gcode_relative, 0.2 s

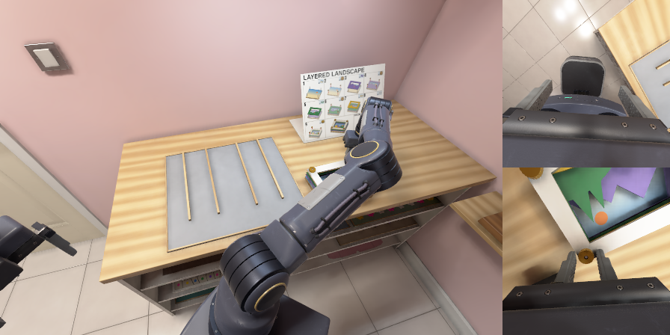R -92 -793 74, 0 1 -100, 94 34 1, 33. L 376 -12 292, 0 0 -100, 0 -100 0, 110. Base. Head -64 48. Camera 4 -74 692, 29 -61 -74, -90 -43 0

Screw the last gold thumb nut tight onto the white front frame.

T1 G91 G1 X0.2 Y0.5 Z0.0 A0.1 B0.0 C16.3 S33.2
